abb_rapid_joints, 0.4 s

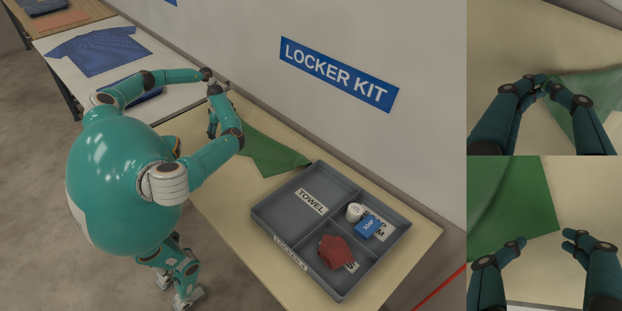R joints 86 5 -61 61 -112 95 54, 465 120 882, 0 0 -100, -96 -27 0, 55, tips 0 -37 145, 12 36 146, -12 36 146. L joints 70 52 -62 59 -81 55 -78, 654 257 856, 33 -39 -86, -8 -92 39, 0, tips 0 6 145, 12 -5 147, -12 -2 147. Torso joints 477. Base. Camera -166 -784 1856, 43 55 -72, 76 -64 -3
T_ROB_R: MoveAbsJ [86.3,4.9,-60.6,61.2,-111.7,94.6,53.8], vmax, fine, tool0;
T_ROB_R: g_MoveTo 55.3;
T_ROB_R: Set_thumb [0.0,-36.7,145.2];
T_ROB_R: Set_index [11.5,35.7,146.4];
T_ROB_R: Set_middle [-11.5,35.7,146.2];
T_ROB_L: MoveAbsJ [70.5,52.4,-61.8,59.0,-80.8,54.5,-77.7], vmax, fine, tool0;
T_ROB_L: g_MoveTo 0.0;
T_ROB_L: Set_thumb [0.0,6.0,144.9];
T_ROB_L: Set_index [11.5,-4.5,146.5];
T_ROB_L: Set_middle [-11.5,-2.3,146.6];
Set_torso [476.8];
Set_base [0.0,0.0,0.0];

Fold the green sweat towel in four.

T_ROB_R: MoveAbsJ [86.2,4.5,-60.7,60.4,-111.7,94.0,53.5], vmax, fine, tool0;
T_ROB_R: g_MoveTo 47.7;
T_ROB_R: Set_thumb [0.0,-32.2,145.2];
T_ROB_R: Set_index [11.5,31.2,146.4];
T_ROB_R: Set_middle [-11.5,31.2,146.2];
T_ROB_L: g_MoveTo 0.2;
T_ROB_L: Set_thumb [0.0,-20.5,128.3];
T_ROB_L: Set_index [11.5,17.1,134.2];
T_ROB_L: Set_middle [-11.5,19.3,134.1];
Set_base [0.1,0.1,0.0];
